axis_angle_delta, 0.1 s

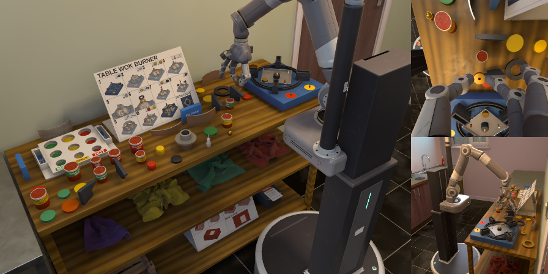R 541 103 137, 0 6 -100, 100 0 0, 22, tips 0 -24 175, 30 95 176, 0 21 178, -30 98 175. Base. Camera -755 1002 1010, 70 -39 -60, -51 -86 -4

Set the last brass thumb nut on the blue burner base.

position: 0.8 -5.4 0.5; rotation: -0.05 0.08 1.00 7.5; gripper: 0.7; thumb: 0.0 0.7 -0.3; index: 0.0 0.0 0.0; middle: 0.0 -1.1 -0.4; ring: 0.0 0.0 0.0
